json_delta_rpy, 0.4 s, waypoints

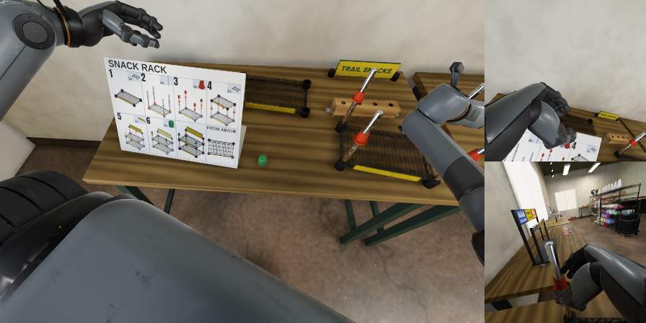R 827 -310 174, 74 -5 -67, 1 -100 8, 33, tips 17 22 123, 26 71 125, 6 72 125, -13 40 65. L 451 439 380, 49 -71 -50, -83 -56 -1, 34, tips 16 -22 124, 26 -72 125, 6 -72 125, -13 -40 66. Base. Camera 111 33 642, 47 25 -85, 47 -88 0

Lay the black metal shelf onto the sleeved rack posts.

{"right": {"position": {"x": -37.3, "y": 1.5, "z": 20.4}, "rotation": {"roll": 0.0, "pitch": -0.1, "yaw": 0.0}, "thumb": {"thumb_x": -0.1, "thumb_y": 0.0, "thumb_z": -0.1}, "index": {"index_x": 0.4, "index_y": 0.0, "index_z": 0.0}, "middle": {"middle_x": 0.0, "middle_y": -0.6, "middle_z": 0.1}, "ring": {"ring_x": -0.2, "ring_y": 0.1, "ring_z": 0.3}}, "left": {"position": {"x": -0.3, "y": -0.3, "z": 0.2}, "thumb": {"thumb_x": 0.1, "thumb_y": 0.1, "thumb_z": 0.0}, "index": {"index_x": -0.2, "index_y": -0.5, "index_z": 0.1}, "middle": {"middle_x": 0.0, "middle_y": -0.3, "middle_z": 0.4}, "ring": {"ring_x": -0.2, "ring_y": -0.1, "ring_z": -0.7}}}
